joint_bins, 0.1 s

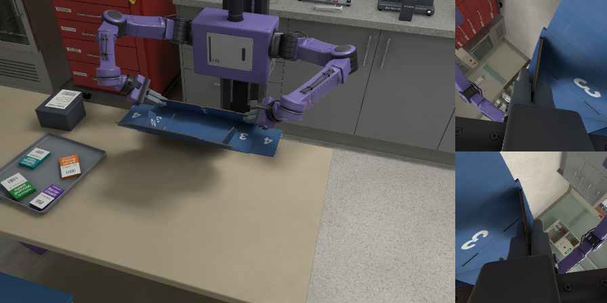R joints 117 47 58 85 14 -97 155, 492 -143 895, -36 73 -58, -85 0 53, 7. L joints 113 52 63 83 13 -105 159, 492 184 896, -36 -73 -58, 85 0 -53, 7. Torso joints 562. Base. Camera 1616 462 1716, -73 -23 -64, -30 95 0

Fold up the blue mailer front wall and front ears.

127 122 123 121 140 119 134 17 131 122 118 122 142 121 132 18 128 128 128 128
